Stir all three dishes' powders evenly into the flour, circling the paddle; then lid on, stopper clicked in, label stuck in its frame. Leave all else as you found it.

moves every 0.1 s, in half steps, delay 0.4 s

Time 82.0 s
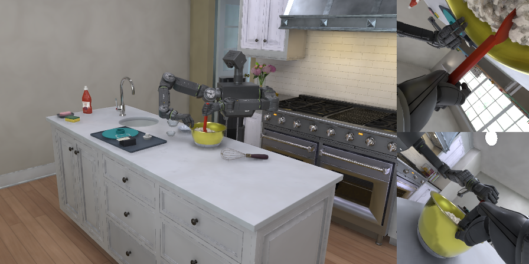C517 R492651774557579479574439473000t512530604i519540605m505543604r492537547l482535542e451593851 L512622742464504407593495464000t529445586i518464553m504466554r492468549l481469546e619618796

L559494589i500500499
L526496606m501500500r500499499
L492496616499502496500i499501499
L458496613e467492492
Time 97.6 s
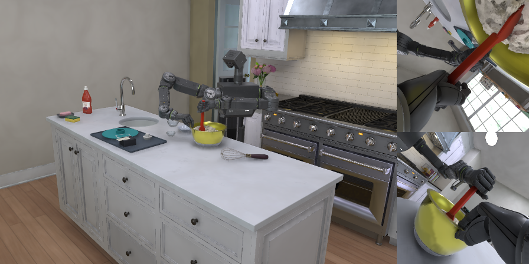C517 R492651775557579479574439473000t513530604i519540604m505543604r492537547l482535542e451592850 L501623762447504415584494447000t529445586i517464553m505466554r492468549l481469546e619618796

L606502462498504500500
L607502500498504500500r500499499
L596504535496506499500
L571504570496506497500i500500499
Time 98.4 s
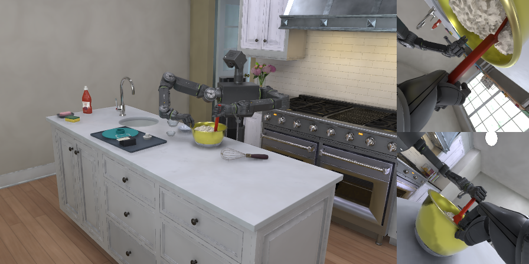C517 R492651774557579479574439473000t513530604i519540604m505543604r492537547l482535542e451592850 L525624744442503418582496442000t529445586i518463553m505465554r492468549l482469546e636615796

L410502569
L402500527
L405498487i500499499
L429496446
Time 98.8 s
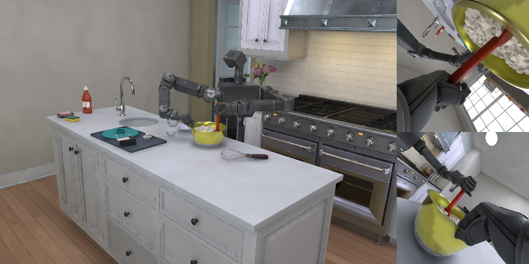C517 R492651775557579479574439473000t513530604i519540604m505543604r492537547l482535542e451592850 L525625762440502420580494440000t529445586i517465553m505467554r492468549l481469546e644619797

L457496417504500503500i501498500
L501496399
L542496399
L580498418i500499500m500499500r500499500l499496495
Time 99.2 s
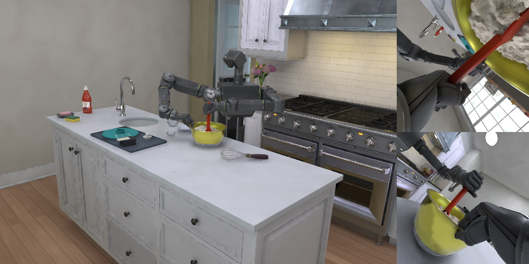C517 R492651775557579479574439473000t513530604i519540604m505543604r492537547l482535542e451592850 L507625765439503421579493439000t529446586i517466553m505467553r492469549l481469546e629620795

L600496449
L602498495
L592498537
L560498577r499499499l499495495
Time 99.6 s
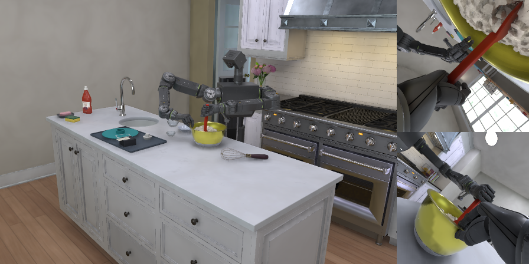C517 R492651774557579479574439473000t513530604i519540604m505543604r492537547l482535542e451592850 L508625748439504421579495439000t529445586i518464553m505466553r492468549l482469546e622615796

L525498600
L480498606
L443500593498498498500i500500499
L416498557500496500500i500500499
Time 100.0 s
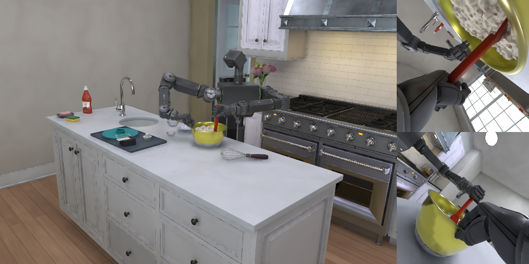C517 R492651774557579479574439473000t513530604i519540604m505543604r492537547l482535542e451592850 L523625746440504420580496440000t529445586i518464553m505466553r492468550l482469546e636615796

L407498518502494500500m501500500r500499499
L423496470502494502500m501500500
L451494433502494502500m500499500
L498494413502492502500
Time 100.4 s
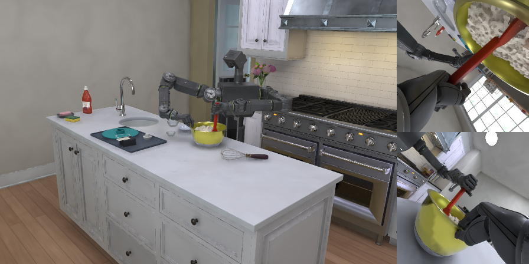C517 R492651775557579479574439473000t513530604i519540604m505543604r492537547l482535542e451592850 L522625763440503420580494440000t529445586i517465554m505466554r491468549l481469546e640619796

L540494413502492502500i500499499
L574496441502492502500
L588496478500492502500
L576496522498492500500
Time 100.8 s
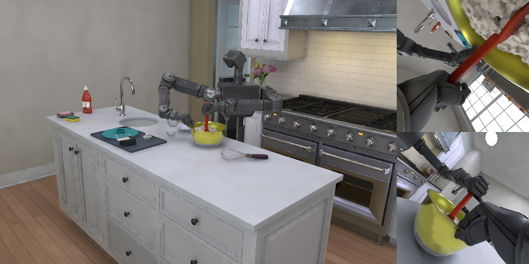C517 R492651775557579479574439473000t513530604i519540604m505543604r492537547l482535542e451592850 L507625758443503418582494443000t529445586i517465553m505466554r491469549l481469546e625619795

L552496551498492500500
L528496550m499500500r500498499
hold
L505498511
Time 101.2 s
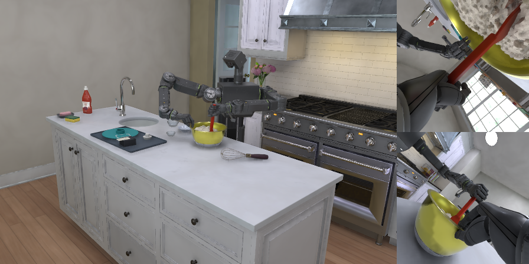C517 R492651774557579479574439473000t513530604i519540604m505543604r492537547l482535542e451592850 L519625748447504415585496447000t529445586i517464553m505466554r491468549l481469546e631618795

hold
hold
hold
Li500501500m501500499
